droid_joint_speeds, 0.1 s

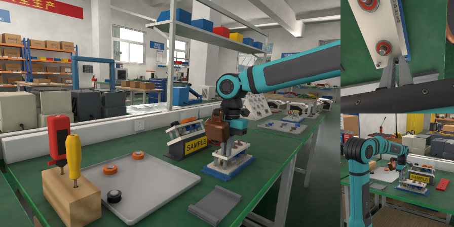R joints 20 -5 113 0 72 -90, 557 -177 85, 0 0 -100, -94 34 0, 8. Camera 500 513 340, 36 -91 -19, -93 -37 4

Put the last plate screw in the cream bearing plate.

[0.01, 0.01, 0.00, 0.00, -0.01, -0.01, 1.00]
